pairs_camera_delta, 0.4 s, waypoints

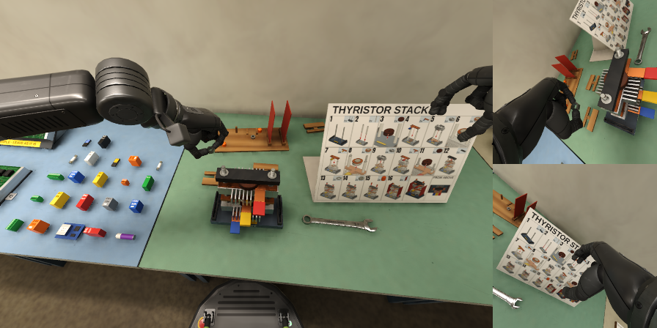R 405 -85 382, 0 62 79, 0 -79 62, 62, tips 15 8 124, 23 85 125, 6 85 126, -10 41 66, -21 39 59. L -87 -31 471, 1 61 79, -73 55 -42, 5, tips 17 -33 106, 19 -60 108, 7 -45 63, -10 -43 56, -22 -42 51. Base. Head 0 48. Camera 564, 0 -62 -79

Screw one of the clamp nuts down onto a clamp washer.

R: position x=+0 y=+0 z=+0 rotation rx=+0.0 ry=-0.1 rz=+0.0 grip=+1 thumb thumb_x=+0 thumb_y=+0 thumb_z=+0 ring ring_x=+0 ring_y=+0 ring_z=-1 little little_x=+0 little_y=+0 little_z=-1 | L: position x=+32 y=+23 z=-50 rotation rx=-0.1 ry=+10.5 rz=+13.0 grip=-5 thumb thumb_x=+0 thumb_y=-7 thumb_z=-4 index index_x=+1 index_y=+9 index_z=-5 middle middle_x=+0 middle_y=+0 middle_z=+0 ring ring_x=+0 ring_y=+0 ring_z=+0 little little_x=+0 little_y=+0 little_z=+0 | base forward=+0 left=+0 turn_left=+0.0 | head pan=+0.1 tilt=+0.0
